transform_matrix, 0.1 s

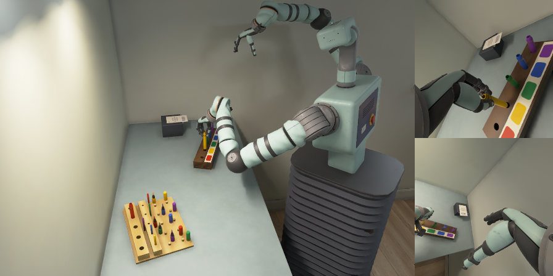R 490 20 496, 0 0 -100, 100 0 0, 81, tips 13 -10 103, 18 89 104, 3 90 105. L 578 203 130, 0 0 -100, -99 -12 0, 7, tips 13 -28 105, 20 -47 106, 6 -48 105. Base. Camera -313 1270 934, 55 -66 -51, -78 -63 -2
right matrix: 0.001 1.000 0.002 0.490 1.000 -0.001 0.000 0.020 0.000 0.002 -1.000 0.496; gripper: 0.081; thumb: 0.013 -0.010 0.103; index: 0.018 0.089 0.104; middle: 0.003 0.090 0.105
left matrix: 0.122 -0.993 0.000 0.578 -0.993 -0.122 0.000 0.203 0.000 0.000 -1.000 0.130; gripper: 0.007; thumb: 0.013 -0.028 0.105; index: 0.020 -0.047 0.106; middle: 0.006 -0.048 0.105
base: 0.000 0.000 0.000

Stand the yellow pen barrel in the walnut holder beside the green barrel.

right matrix: 0.001 1.000 0.003 0.490 1.000 -0.001 0.000 0.021 0.000 0.003 -1.000 0.496
left matrix: 0.123 -0.992 0.002 0.578 -0.992 -0.123 -0.005 0.202 0.005 -0.001 -1.000 0.129; gripper: 0.000; thumb: 0.014 -0.035 0.102; index: 0.019 -0.042 0.104; middle: 0.005 -0.044 0.104
